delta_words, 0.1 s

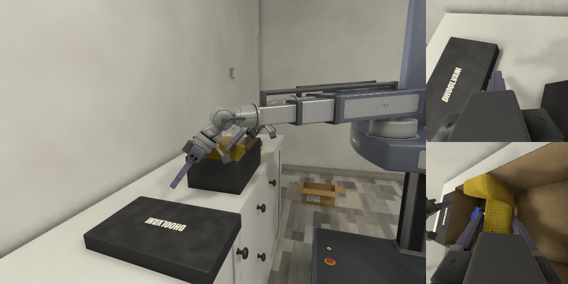R 54 268 871, -71 67 -22, 32 59 74, 62. L -132 288 645, -63 77 -13, 1 17 99, 0. Camera 357, -1 25 97, 100 6 0

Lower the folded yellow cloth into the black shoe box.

R right 5 down 3 away 9 tipaway 1 close 5 L right 0 open 1
